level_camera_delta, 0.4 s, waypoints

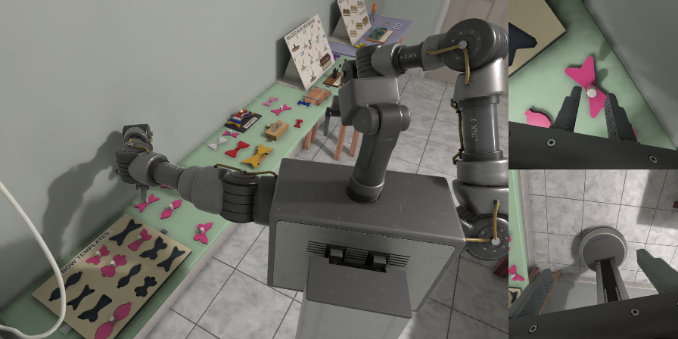R 287 643 894, 0 100 0, 98 0 -19, 110. L -444 992 972, -17 99 -4, -18 1 98, 32. Base. Camera 1953, 0 66 75, 100 0 0

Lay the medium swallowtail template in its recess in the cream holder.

R500500500 L500530499500500501500 B500500500
